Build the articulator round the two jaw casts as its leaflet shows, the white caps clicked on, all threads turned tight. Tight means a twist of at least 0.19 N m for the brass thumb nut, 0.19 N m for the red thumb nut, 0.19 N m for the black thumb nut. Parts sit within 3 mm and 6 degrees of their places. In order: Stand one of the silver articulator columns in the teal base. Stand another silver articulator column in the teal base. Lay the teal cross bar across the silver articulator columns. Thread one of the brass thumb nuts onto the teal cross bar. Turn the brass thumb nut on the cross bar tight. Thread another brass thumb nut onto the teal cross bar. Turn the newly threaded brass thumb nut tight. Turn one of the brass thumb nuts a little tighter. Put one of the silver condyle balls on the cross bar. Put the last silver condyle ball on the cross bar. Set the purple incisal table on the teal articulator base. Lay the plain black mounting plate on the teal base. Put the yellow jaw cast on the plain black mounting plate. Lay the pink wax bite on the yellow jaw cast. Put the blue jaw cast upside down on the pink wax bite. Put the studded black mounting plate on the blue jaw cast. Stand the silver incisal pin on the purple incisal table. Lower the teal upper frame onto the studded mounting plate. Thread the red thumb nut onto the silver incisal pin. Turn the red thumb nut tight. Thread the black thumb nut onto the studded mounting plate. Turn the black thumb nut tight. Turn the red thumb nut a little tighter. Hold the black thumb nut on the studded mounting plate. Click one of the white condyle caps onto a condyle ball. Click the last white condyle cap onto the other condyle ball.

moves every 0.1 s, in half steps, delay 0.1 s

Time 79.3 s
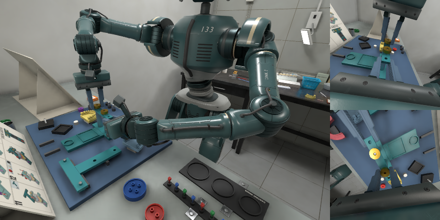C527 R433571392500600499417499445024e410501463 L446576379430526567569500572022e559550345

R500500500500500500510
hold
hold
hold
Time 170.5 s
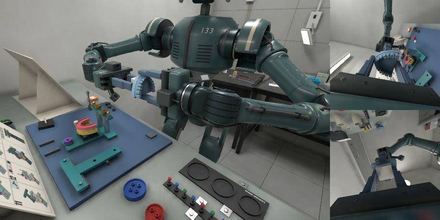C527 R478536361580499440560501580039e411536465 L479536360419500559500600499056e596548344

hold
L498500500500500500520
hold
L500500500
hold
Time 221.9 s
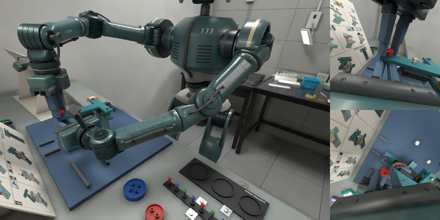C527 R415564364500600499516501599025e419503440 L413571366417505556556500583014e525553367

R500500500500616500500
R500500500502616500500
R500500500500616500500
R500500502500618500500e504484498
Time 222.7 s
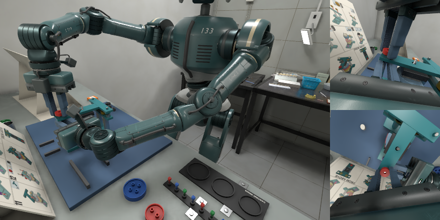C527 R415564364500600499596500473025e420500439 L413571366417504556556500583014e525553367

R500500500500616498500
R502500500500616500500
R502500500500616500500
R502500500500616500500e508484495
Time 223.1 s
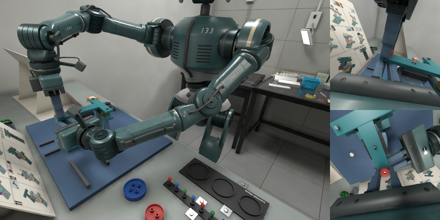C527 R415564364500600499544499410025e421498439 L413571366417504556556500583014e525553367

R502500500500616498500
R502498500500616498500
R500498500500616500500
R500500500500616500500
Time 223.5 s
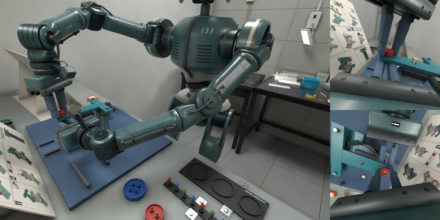C527 R415564364500600499463499407025e422495438 L413571366417504556556500583014e525553367

R500500500500616500500e510482495
R500498500500616500500
R500498500500608500500
R500500500500568500500 L500502500
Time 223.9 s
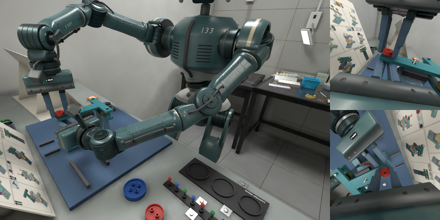C527 R415564364500600499406500465025e424492437 L413571366417504556556500583014e525553367

R500500500500528500500
hold
hold
R500498500500498500510
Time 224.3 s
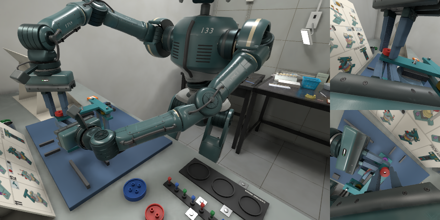C527 R416564364500600499401500486025e424491437 L413571366417504556556500583014e525553367

R500498500500498500509
hold
hold
R500502500500492500500
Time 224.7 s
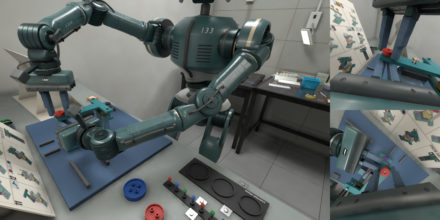C527 R416564364500600499401500485034e424491437 L413571366417504556556500583014e525553367

R500502500500454500500
R500500500500412500500
R500500500500390500500
R500500500500384500500
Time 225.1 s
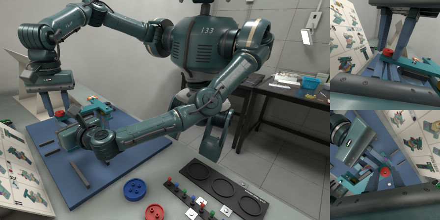C527 R416564365500600499416499446034e423493438 L413571366417504556556500583014e525553367

R500502500500384500500
R498502500500386500500
R498500498500384500500
R500500500500384500500e498506500
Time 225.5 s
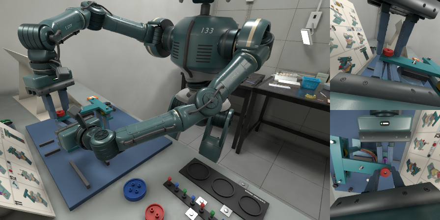C527 R415564365500600499484499401034e421497439 L413571366417504556556500583014e525553367

R500500500500384500500
R500500500500384500500
R500500500500384500500
R500500498500384500500
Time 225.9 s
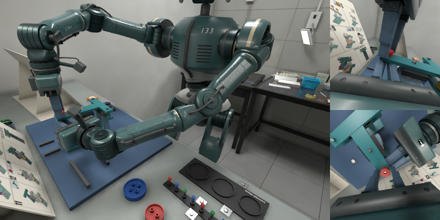C527 R416564365501600500563499423034e421499439 L413571366417504556556500583014e525553367

R500500498500386500500
R500502500500384500500
R500502500500384500500
R500500500500384500500
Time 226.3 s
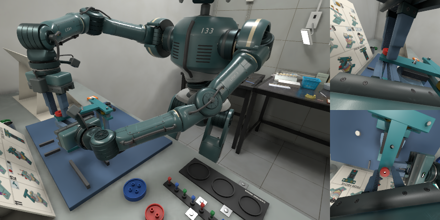C527 R416564364500600500600500496034e420502439 L413571366417504556556500583014e525553367

R500500500500386500500e498502504
R500502500500384500500
R500500500500384498500
R500500500500384498500
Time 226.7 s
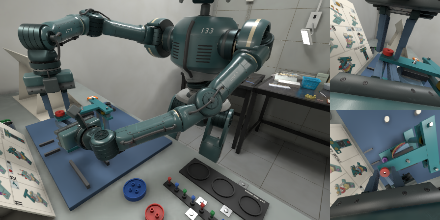C527 R416564364500600500570500571034e419503440 L413571366417504556556500583014e525553367

R498500500500384500500
R500500500500384500500
R500500500500384500500
R500500498500384500500e500502502
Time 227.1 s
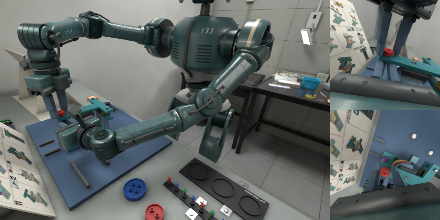C527 R416564365500600499493501600034e419505440 L413571366417504556556500583014e525553367

R500500500500384500500
R500500500500384500500
R500502500500386500500
R500500500500392500500
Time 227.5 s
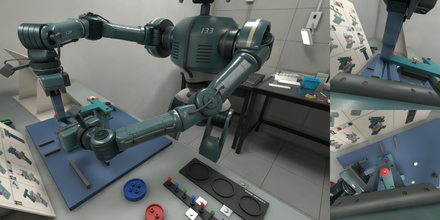C527 R416564365500600499421501561034e419506440 L413571366417504556556500583014e525553367

R500500500500432500500
R500500500500474500500
hold
hold
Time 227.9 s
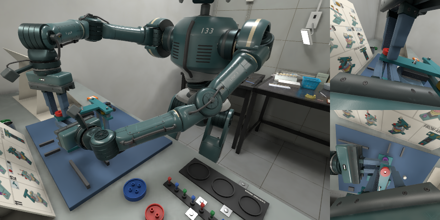C527 R416564365500600499403500524034e418507440 L413571366417504556556500583014e525553367

R500500498500500500466
hold
hold
R500502500
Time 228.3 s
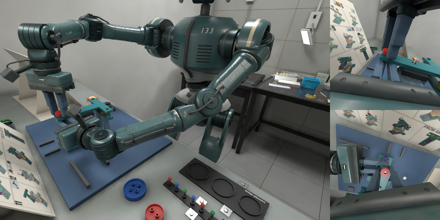C527 R416564364500600499403500524025e418507440 L413571366417504556556500583014e525553367

R500502500500508500500
R500502500500548500500
R500502500500590500500e502490500
R500502500500610498500
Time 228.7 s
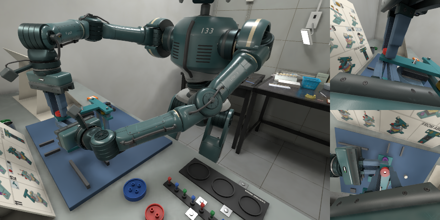C527 R416564364500600499411500546024e419506440 L413571366417504556556500583014e525553367

R500502500500614498500
R500502500500616500500
R500502500502616500500
R500502500502616500500
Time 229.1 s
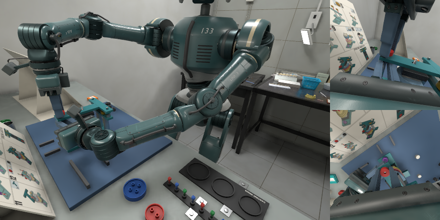C527 R416564364500600499474501597024e419505440 L413571366417504556556500583014e525553367

R500502500500616500500e504486498
R500502500500616500500
R500502500500616500500
R500502500500616500500
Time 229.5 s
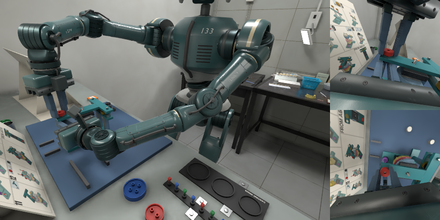C527 R416564364500600499555501584024e419503440 L413571366417504556556500583014e525554367

R500502500500616498500
R500502500500616498500
R500502500502616500500
R500500500502616500500e506488497
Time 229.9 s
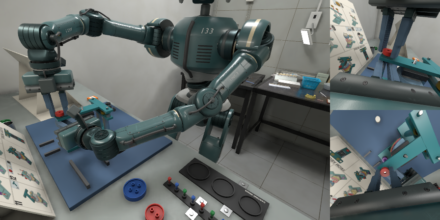C527 R416564364500600499599500515024e420501440 L413571366417504556556500583014e525553367

R500500500500616500500
R500500500500618500500
R500500500500616500500
R500500500500616500500e506486497
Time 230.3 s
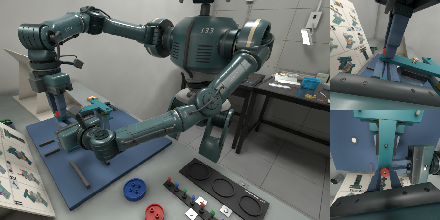C527 R416564364500600499577500436024e421499439 L413571366417504556556500583014e525553367

R500500500500616500500
R500500500500616500500
R500500500500616500500
R500500500500616500500
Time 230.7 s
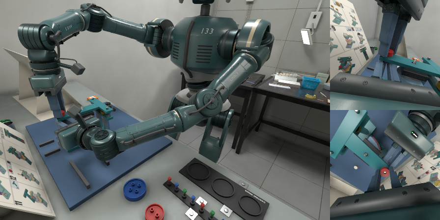C527 R416564364500600499504499400024e422497439 L413571366417504556556500583014e525554367

R500500500502616500500e510484495
R500500500502616498500
R500500500500616498500
R500500500500616500500
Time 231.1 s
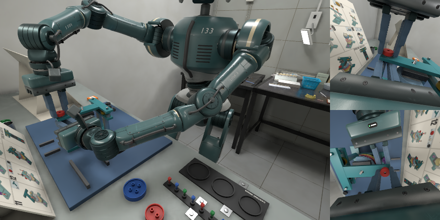C527 R416564364500600499428500430024e423494438 L413571366417504556556500583014e525553367

R500500500502608500500
R500500500500570500500
R500500500500528500500
hold
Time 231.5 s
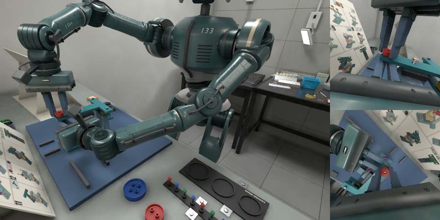C527 R416564364500600499401500485024e424492437 L413571366417504556556500583014e525553367

hold
R500500500500500500517 L500500500500500500519
hold
hold
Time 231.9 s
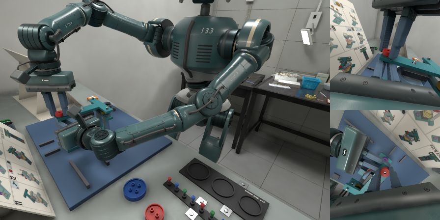C527 R416564364500600499401500486028e424492437 L413571366417504556556500583020e525553367

hold
R500498500 L500500498
R500484502500498500500 L511500493
R501470508500490500500 L526498483
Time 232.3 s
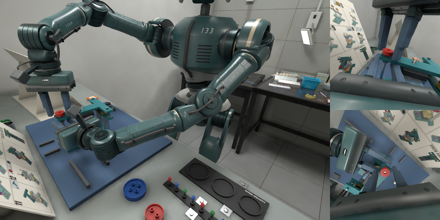C527 R416564364500600499401500486041e424492438 L413571366417504556556500583033e526554367

R503464530500458500500 L555498466
R504470556500424500500e476474559 L576496459498504498500e581524449
R504482574500404500500e470480574 L589492484493514493500e588510444
R507492580500394500500e467490580 L591488518491524487500
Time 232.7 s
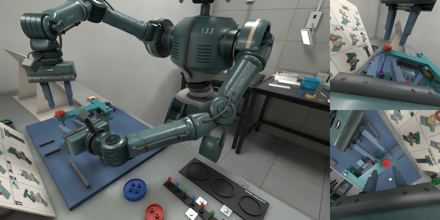C527 R416557373500600499413499450041e420487449 L425570359418506557557501582033e541558357

R507498582502392500500 L568490535491524487500
R507502582502392500500 L542494530493518491500
R507506580500392500500 L518496518495510494500
R505508580500392498500
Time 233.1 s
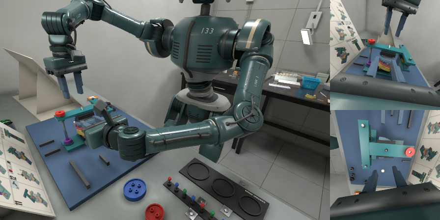C527 R418557390500600499474499403041e413488466 L438568365428516567568501573033e549557352

R507512582502392500500e483520578
R507514582502390500500e488520578
R507518580502392500500e490526578
R507520580500392500500e495532579
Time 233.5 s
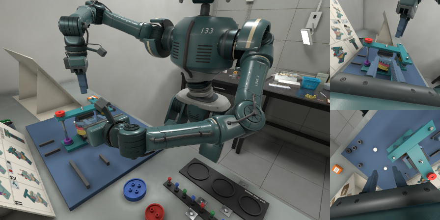C527 R419559407500600499550499413041e411493483 L438568365429517568569500572033e549557352

R507522582500392500500
R507526582502392500500
R507530580502392500500
R507536580502390500500
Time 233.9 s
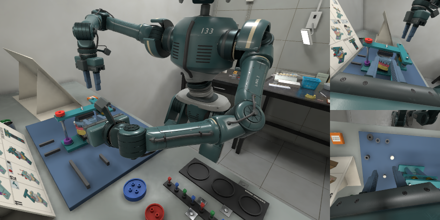C527 R420565424499600499597500474041e411502500 L438568365429517568569500572033e549557352

R507544582500390500500
R507554580500394500500
R508570572502406500500
R506582558502422500500
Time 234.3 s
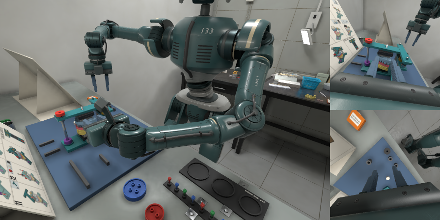C527 R422575441499600499587501549041e417515517 L438568365429517568569501572033e549557352

R504570534500452500500
R502550514500480500500
R500524502
hold
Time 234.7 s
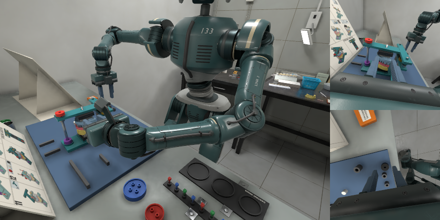C527 R422588447499600499569501572041e419518521 L438568365428517568569501573033e549557352

R500500500500500500500
hold
L500500500500500500532
hold
hold
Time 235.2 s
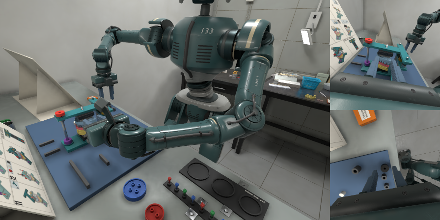C527 R422588447499600499569501572041e419518521 L438568365428517568569501572037e549557352

hold
hold
hold
R500502500 L498500502
